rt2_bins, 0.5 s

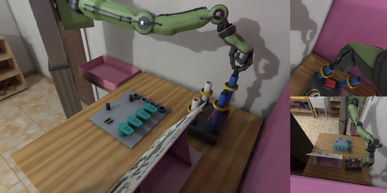R 582 -698 302, 4 -9 -99, 47 -87 10, 13, tips 15 32 124, 23 60 125, 6 59 126, -10 43 56. Base. Camera -30 -1159 662, 31 73 -61, 92 -39 0

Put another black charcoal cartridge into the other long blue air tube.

0 128 128 118 128 128 127 255 128 128 128 128 128 128 128 128 128 128 128 128 128 128 128
